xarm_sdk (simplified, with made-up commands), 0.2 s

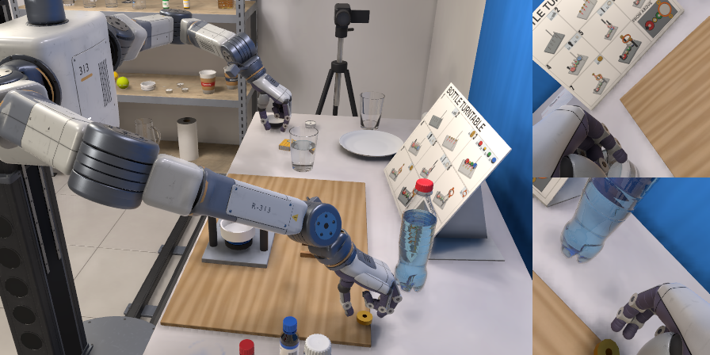R 704 -255 42, 0 0 -100, 98 21 0, 40, tips 14 19 124, 24 74 125, 6 74 125, -10 40 66, -21 39 60. L 470 308 152, 0 0 -100, -99 14 0, 14, tips 15 -26 124, 15 -68 126, 6 -43 74, -9 -40 66, -21 -39 59. Camera 632 -1004 689, -13 88 -46, 99 14 0
right.set_servo_cartesian([703.5, -255.3, 42.1, 179.7, 0.0, 102.1])
right.set_gripper_position(350)
right.move_thumb(14.5, 19.3, 124.2)
right.move_index(23.7, 73.6, 125.2)
right.move_middle(6.2, 74.1, 124.8)
right.move_ring(-10.0, 40.0, 65.9)
right.move_little(-21.1, 38.9, 59.9)
left.set_servo_cartesian([469.9, 308.2, 152.2, -179.8, 0.0, -98.1])
left.set_gripper_position(125)
left.move_thumb(15.0, -26.3, 123.9)
left.move_index(14.9, -67.8, 125.5)
left.move_middle(6.4, -43.2, 73.9)
left.move_ring(-9.5, -40.3, 66.0)
left.move_little(-21.4, -38.7, 59.3)

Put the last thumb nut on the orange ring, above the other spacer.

right.set_servo_cartesian([703.8, -254.9, 38.0, 179.7, 0.0, 102.1])
right.set_gripper_position(352)
right.move_thumb(14.5, 18.7, 124.4)
right.move_index(23.7, 74.0, 124.9)
right.move_middle(6.2, 74.2, 124.8)
right.move_ring(-10.1, 40.1, 65.5)
right.move_little(-20.7, 39.3, 59.5)
left.set_servo_cartesian([469.7, 308.3, 152.3, -179.8, 0.0, -98.1])
left.set_gripper_position(128)
left.move_thumb(15.1, -27.0, 123.9)
left.move_index(14.7, -67.5, 125.5)
left.move_middle(6.3, -43.4, 73.3)
left.move_ring(-9.5, -40.1, 65.7)
left.move_little(-21.3, -38.7, 59.4)
